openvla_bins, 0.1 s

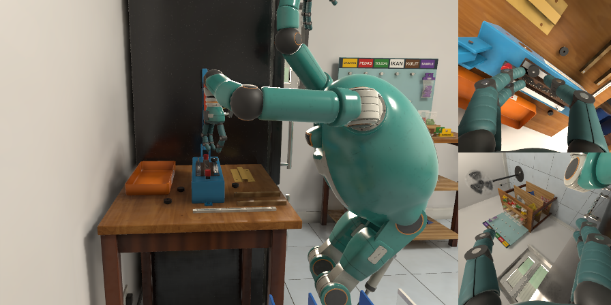R 365 -551 1389, 51 60 61, -72 69 -7, 126, tips 0 -75 146, 12 74 147, -12 74 147. L -51 -17 1235, 0 98 21, 61 17 -77, 29, tips 0 23 145, 12 -23 147, -12 -23 146. Base. Camera 381, 1 -98 -21

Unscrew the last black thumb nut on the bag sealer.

128 128 128 128 128 128 255 128 128 128 128 128 128 128 128 128 127 135 130 128 142 131 52 128 126 129 128 132 128 128 130 129 128 128 128
